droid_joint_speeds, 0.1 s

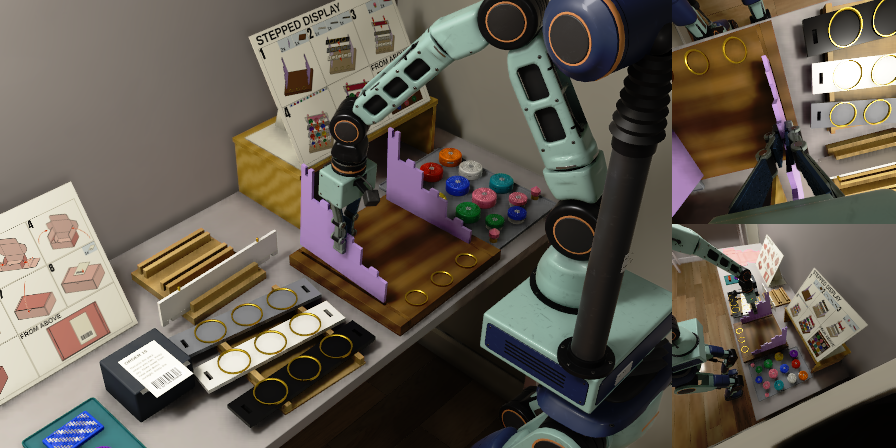R joints -10 22 11 117 -9 37 27, 450 142 121, 8 0 -100, -1 100 0, 5. Torso joints 344. Base. Camera -510 1113 1206, 56 -56 -61, -71 -70 -1

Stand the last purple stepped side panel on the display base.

[-0.01, 0.04, -0.01, 0.02, -0.02, -0.06, 0.02, 1.00, 0.000, 0.000, 0.000, 0.00]
